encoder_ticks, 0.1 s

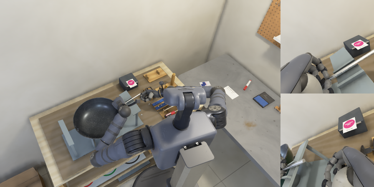R joints 57 40 -85 97 97 -15 55, 509 28 147, -29 90 -33, 94 20 -28, 0, tips 17 41 106, 19 52 108, 6 44 70, -10 40 62, -21 40 56. L joints 15 37 -30 135 6 -85 64, 487 173 186, 30 -19 -94, -94 -25 -25, 0, tips 18 -36 107, 19 -53 108, 6 -44 65, -10 -42 57, -23 -46 100. Torso joints 730. Base. Camera -417 386 1478, 58 -22 -78, -33 -94 2
2699,2502,1077,3148,3149,1875,2669,0,17,41,106,19,52,108,6,44,70,-10,40,62,-21,40,56,2223,2465,1707,3585,2116,1086,2772,0,18,-36,107,19,-53,108,6,-44,65,-10,-42,57,-23,-46,100,730,0,0,2048

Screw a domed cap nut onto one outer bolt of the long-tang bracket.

2680,2517,1106,3147,3190,1854,2616,0,17,39,105,18,54,107,7,44,70,-10,41,62,-20,40,56,2223,2465,1706,3585,2115,1085,2772,0,18,-39,105,20,-50,106,6,-44,65,-10,-42,57,-23,-46,100,730,0,0,2048
